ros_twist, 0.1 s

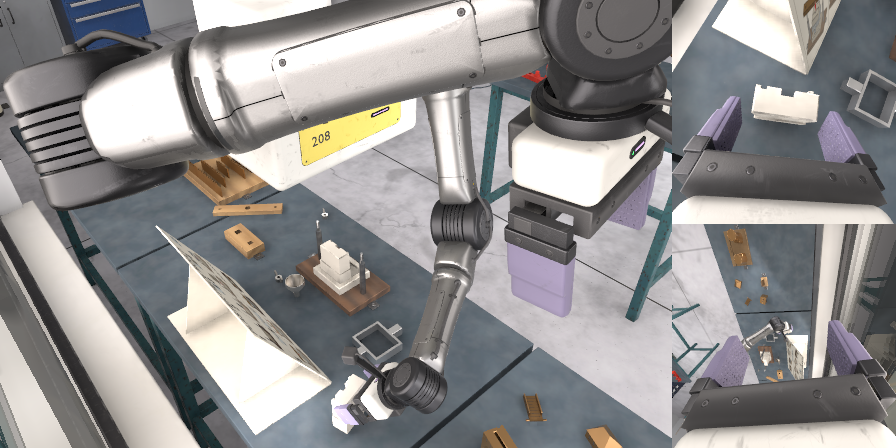R 580 -204 754, 9 10 -99, 9 -99 -9, 94. L 195 -103 88, -69 -19 -70, -27 96 0, 92. Base. Camera 717 -515 1016, -64 47 -61, 63 77 -6

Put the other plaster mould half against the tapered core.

right_twist: {linear: {x: 0.000, y: 0.000, z: 0.000}, angular: {x: 0.00, y: 0.00, z: 0.00}}
right_gripper: {position: 0.094}
left_twist: {linear: {x: -0.038, y: -0.012, z: -0.049}, angular: {x: 0.00, y: 0.00, z: 0.00}}
left_gripper: {position: 0.092}
cmd_vel: {linear: {x: 0.000, y: 0.000}, angular: {z: 0.00}}
